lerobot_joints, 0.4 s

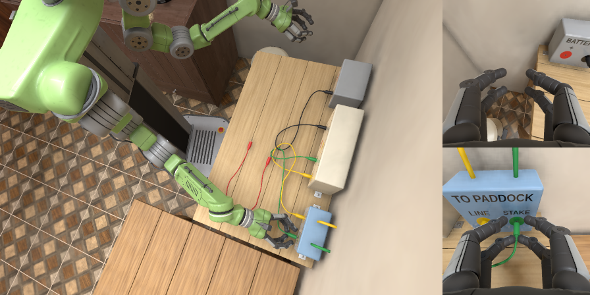R joints 33 -19 48 72 40 -53 74, 604 -442 916, 86 -18 -48, -21 -98 1, 27, tips 18 -21 147, 18 21 146, -18 9 143, -18 -9 142. L joints 23 -27 61 77 42 -70 84, 603 330 958, 82 -1 -57, -1 -100 0, 32, tips 18 23 146, 18 -24 146, -18 -24 147, -18 24 147. Torso joints 714. Base. Camera 558 -413 1847, -23 25 -94, 97 16 -20
{"right_j1.pos": 32.8, "right_j2.pos": -18.8, "right_j3.pos": 48.1, "right_j4.pos": 72.2, "right_j5.pos": 39.7, "right_j6.pos": -52.5, "right_j7.pos": 74.2, "right_grip.pos": 21, "right_thumb_x.pos": 18.4, "right_thumb_y.pos": -21.4, "right_thumb_z.pos": 146.7, "right_index_x.pos": 18.4, "right_index_y.pos": 21.1, "right_index_z.pos": 146.5, "right_middle_x.pos": -18.4, "right_middle_y.pos": 9.1, "right_middle_z.pos": 143.0, "right_ring_x.pos": -18.4, "right_ring_y.pos": -9.2, "right_ring_z.pos": 142.3, "left_j1.pos": 23.0, "left_j2.pos": -27.4, "left_j3.pos": 60.7, "left_j4.pos": 77.2, "left_j5.pos": 41.6, "left_j6.pos": -70.2, "left_j7.pos": 84.0, "left_grip.pos": 25, "left_thumb_x.pos": 18.1, "left_thumb_y.pos": 23.4, "left_thumb_z.pos": 146.3, "left_index_x.pos": 18.4, "left_index_y.pos": -24.1, "left_index_z.pos": 146.1, "left_middle_x.pos": -18.4, "left_middle_y.pos": -24.0, "left_middle_z.pos": 146.6, "left_ring_x.pos": -18.4, "left_ring_y.pos": 23.9, "left_ring_z.pos": 146.8, "t1.pos": 714.2, "forward.pos": 0.0, "left.pos": 0.0, "turn_left.pos": 0.0}

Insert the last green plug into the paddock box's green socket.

{"right_j1.pos": 32.2, "right_j2.pos": -16.8, "right_j3.pos": 47.7, "right_j4.pos": 70.4, "right_j5.pos": 39.0, "right_j6.pos": -52.1, "right_j7.pos": 74.8, "right_grip.pos": 21, "right_thumb_x.pos": 18.4, "right_thumb_y.pos": -21.3, "right_thumb_z.pos": 146.8, "right_index_x.pos": 18.4, "right_index_y.pos": 21.0, "right_index_z.pos": 146.5, "right_middle_x.pos": -18.4, "right_middle_y.pos": -7.3, "right_middle_z.pos": 134.4, "right_ring_x.pos": -18.4, "right_ring_y.pos": 6.9, "right_ring_z.pos": 133.9, "left_j1.pos": 22.9, "left_j2.pos": -27.1, "left_j3.pos": 60.5, "left_j4.pos": 76.9, "left_j5.pos": 41.4, "left_j6.pos": -70.1, "left_j7.pos": 84.0, "left_grip.pos": 25, "left_thumb_x.pos": 18.1, "left_thumb_y.pos": 23.0, "left_thumb_z.pos": 146.2, "left_index_x.pos": 18.4, "left_index_y.pos": -24.2, "left_index_z.pos": 146.1, "left_middle_x.pos": -18.4, "left_middle_y.pos": -23.6, "left_middle_z.pos": 146.3, "left_ring_x.pos": -18.4, "left_ring_y.pos": 23.8, "left_ring_z.pos": 146.9, "t1.pos": 714.2, "forward.pos": 0.0, "left.pos": 0.0, "turn_left.pos": 0.0}
